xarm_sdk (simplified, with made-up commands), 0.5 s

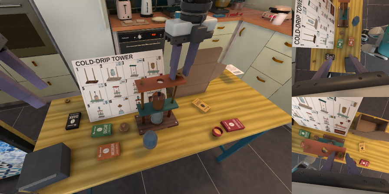R 512 -57 280, 0 0 -100, 49 -87 0, 43. L 342 336 294, 12 -17 -98, -82 -58 0, 71. Base. Head 8 46. Camera 150 11 522, 69 10 -72, 14 -99 0
right.set_servo_cartesian([512.0, -57.5, 279.6, 179.7, 0.1, 29.2])
right.set_gripper_position(282)
left.set_servo_cartesian([342.0, 336.5, 294.1, 179.8, -12.0, -54.8])
left.set_gripper_position(470)
base.move(0.0, 0.0, 0.0)
head.move(8.0, 46.0)

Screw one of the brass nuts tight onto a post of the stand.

right.set_servo_cartesian([512.0, -57.0, 279.3, 180.0, -0.1, 90.3])
left.set_servo_cartesian([341.9, 336.5, 294.4, 179.8, -12.0, -54.8])
head.move(7.9, 46.0)
